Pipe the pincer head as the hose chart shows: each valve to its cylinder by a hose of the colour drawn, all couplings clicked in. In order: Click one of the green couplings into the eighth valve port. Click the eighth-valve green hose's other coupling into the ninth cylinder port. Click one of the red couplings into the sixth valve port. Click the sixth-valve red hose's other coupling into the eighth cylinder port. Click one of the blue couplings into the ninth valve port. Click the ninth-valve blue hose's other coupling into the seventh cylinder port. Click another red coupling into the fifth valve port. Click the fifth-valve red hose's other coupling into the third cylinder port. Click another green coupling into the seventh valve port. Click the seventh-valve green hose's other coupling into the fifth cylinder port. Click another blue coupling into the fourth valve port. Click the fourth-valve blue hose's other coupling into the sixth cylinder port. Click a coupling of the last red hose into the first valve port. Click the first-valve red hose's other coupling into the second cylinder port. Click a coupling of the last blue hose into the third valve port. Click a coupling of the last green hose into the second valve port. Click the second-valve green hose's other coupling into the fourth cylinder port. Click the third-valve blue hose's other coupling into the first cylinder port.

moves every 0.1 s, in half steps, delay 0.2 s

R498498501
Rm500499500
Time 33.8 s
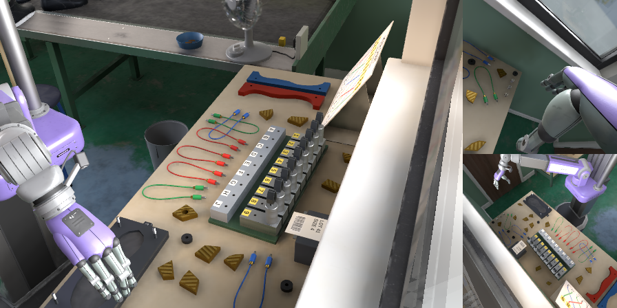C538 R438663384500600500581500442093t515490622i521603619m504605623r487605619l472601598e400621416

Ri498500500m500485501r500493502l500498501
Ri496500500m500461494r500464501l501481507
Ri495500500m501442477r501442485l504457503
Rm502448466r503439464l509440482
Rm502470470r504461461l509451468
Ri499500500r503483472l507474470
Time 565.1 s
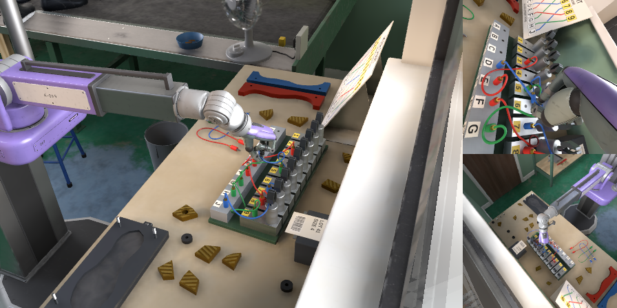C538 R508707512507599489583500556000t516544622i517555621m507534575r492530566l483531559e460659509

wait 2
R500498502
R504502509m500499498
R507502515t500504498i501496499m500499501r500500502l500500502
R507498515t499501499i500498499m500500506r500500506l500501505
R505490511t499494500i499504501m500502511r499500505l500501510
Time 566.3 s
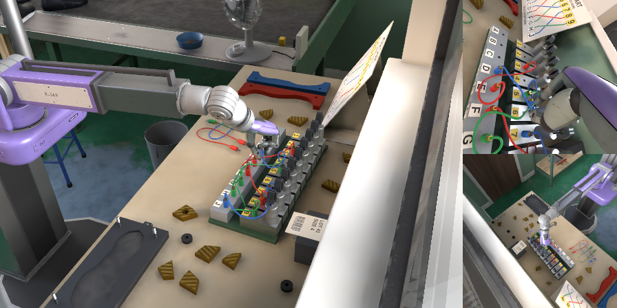C538 R510704516510599487581499559001t515532622i516563622m507535585r492530575l482532567e462655512

R508478519484466483500r500501502
R510488518486468485500l500500502
R509498514489474488500
R507502511492480492500
R504500507
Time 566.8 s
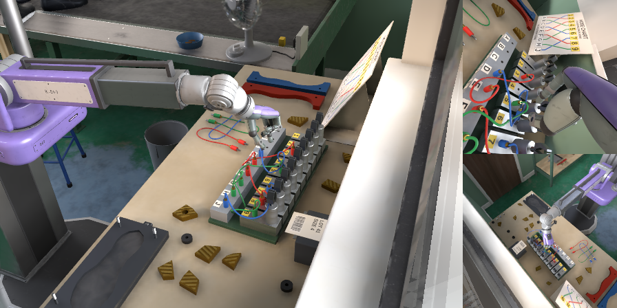C538 R514699521528594479560500580006t515530622i515565622m507536586r492531578l482532570e462653515

R500498502500496498500
R498498500
hold
hold
R504502507497496497500
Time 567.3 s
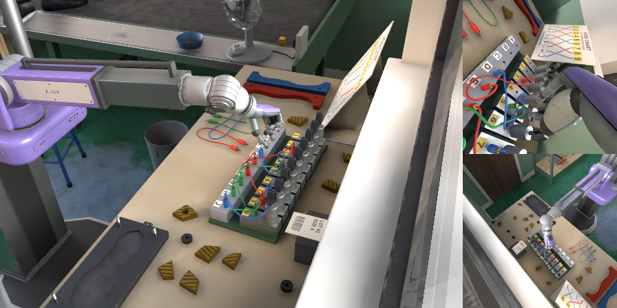C538 R515699522531593479556500583006t515530622i515565622m507536586r492531578l482532570e463654516

R510508518494490491500
R520518532493486487500
R525526537493484485500
R528532533493486487500
R524530523495488489500
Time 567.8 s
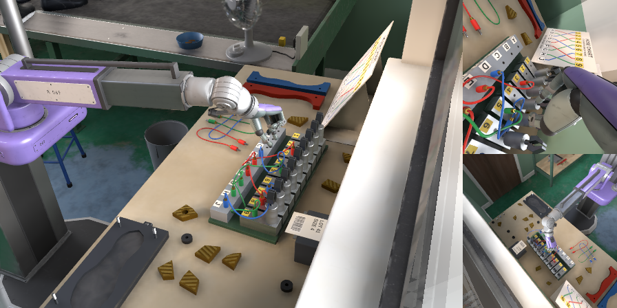C538 R519703527539589478549500587006t515530622i515565622m507536586r492531578l482532570e465658520

R513520513
hold
hold
hold
hold
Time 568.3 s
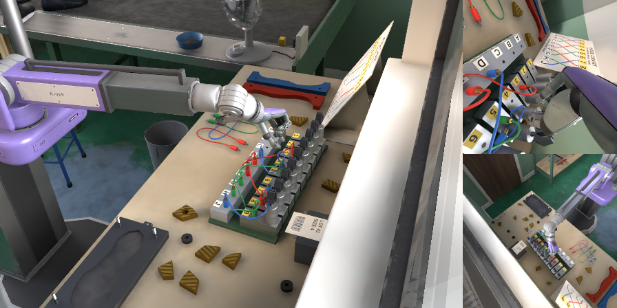C538 R523707531545587478544500590006t515530622i515565622m507536586r492531578l482532570e467663522

R500496500500512500500
R502498502502524500500
R503498505506538499500
R503500505508546500500
R503500505508552500500
R505500505508554498500
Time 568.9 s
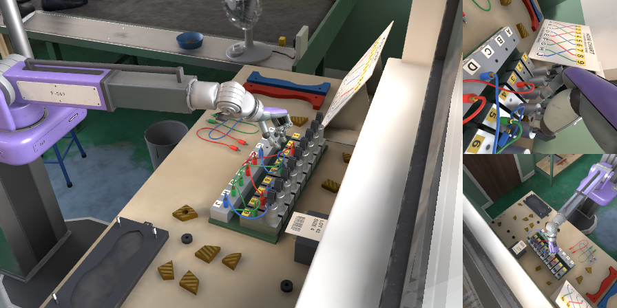C538 R524708531538588472564497577006t515530622i515565622m507536586r492531578l482532570e465663528

R506500507508556498500
R505502505508556498500
R505504505508556500500
R505504503508556500500
R507504505506552499500
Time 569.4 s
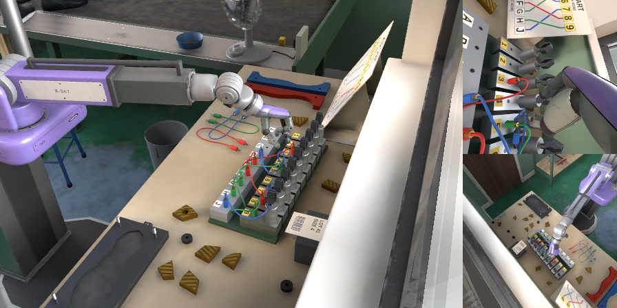C538 R525709532521591464594492534006t515530622i515565622m507536586r492531578l482532570e464665540

R505504503506546499500
R505504503504534499500
R502504502504526501500
hold
hold
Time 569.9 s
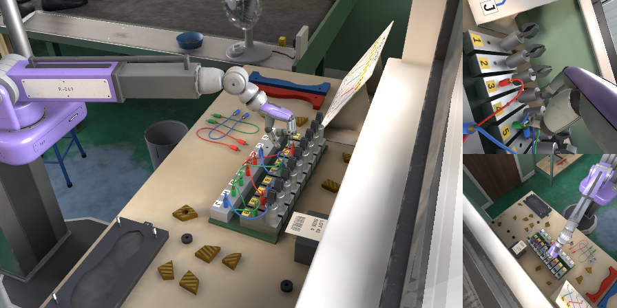C538 R526710533510592463600491504006t515530622i515565622m507536586r492531578l482532570e469666549

hold
R487508489t500498499i500501500
R479520480
R482528477t500498500
R494530483t500501500i500502500
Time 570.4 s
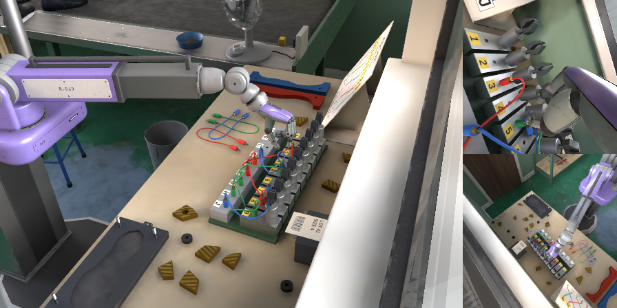C538 R525713531508593463600492502007t515529622i515566622m507536586r492531578l482532570e467667548

R501526487i500499500
R504520491i500499500
Ri500499500
Ri500503500
Rt500505499i500498500m500499498r500499498l501500499
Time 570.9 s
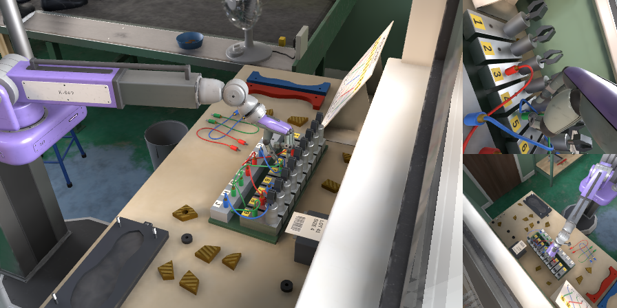C538 R525719528508593463600492502006t515530622i515566623m507536586r492531578l482532570e468673546

Rt500500501i500502500m499500500r500500499l500500501
R498498498t500503500i500499500m500500501
Rt500503501i500497500l500500501
Rt500504500
Rt500504500
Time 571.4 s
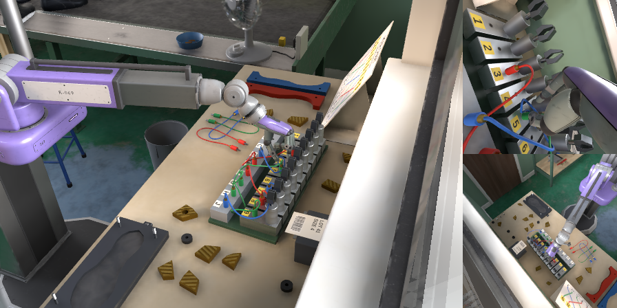C538 R525719528508593463600492502003t515533622i515566623m506536587r492531578l482532570e468673546

Rt500504500i501497500
Rt500504500i501495499
Rt500504500
Rt500504500i500496499
Rt500504500i500499500
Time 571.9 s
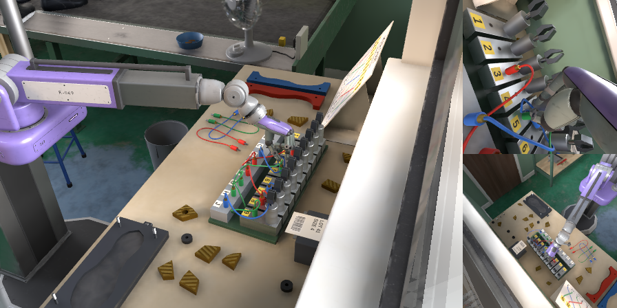C538 R525719528508593463600492502000t515539622i517558621m507537587r492531578l482532570e468673546

Rt499505500i499505501
Ri500503501
Ri500499500
Rt500504499i501496499
Ri501495499
hold
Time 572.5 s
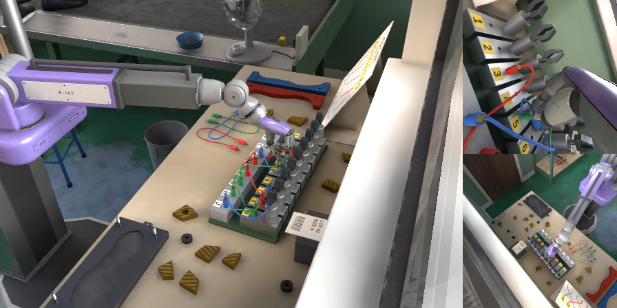C538 R525719528508593463600492502000t515540623i516559622m506537588r492531578l482532570e468673546

Ri500499500
Ri500497499
Rt500505498i500498500m500499499
R498496498t500507497i500497499m500498498r500500499l501500499
R498492500t500504498i500501500
R498488502t499501498m500499499l501500500
R501482504t499495499i499505501r499500500l500500501
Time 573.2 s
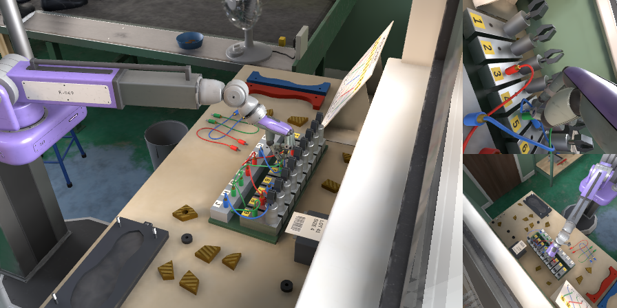C538 R525719528508593463600492502000t516541623i517554620m506537587r492531578l482532570e468672546

R503480503t499492500i499508502
R503484503t499489500i498511502
hold
hold
R498498498
